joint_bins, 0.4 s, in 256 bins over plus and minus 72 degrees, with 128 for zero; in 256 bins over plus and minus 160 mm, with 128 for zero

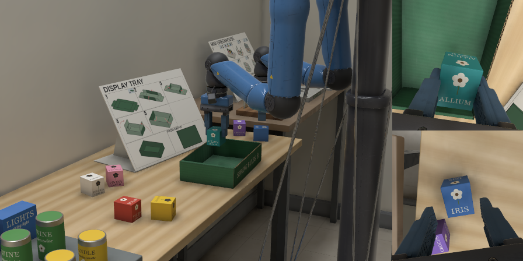R joints 22 -18 120 0 -102 -41, 307 -306 95, 0 0 -100, -32 95 0, 60. L joints -33 -6 113 0 -107 -56, 346 46 119, 0 0 -100, 100 2 0, 45. Torso joints 782. Base. Camera -356 1760 653, 40 -88 -27, -91 -41 0

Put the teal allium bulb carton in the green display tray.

126 128 115 127 142 130 162 128 127 118 128 138 128 100 128 128 128 128
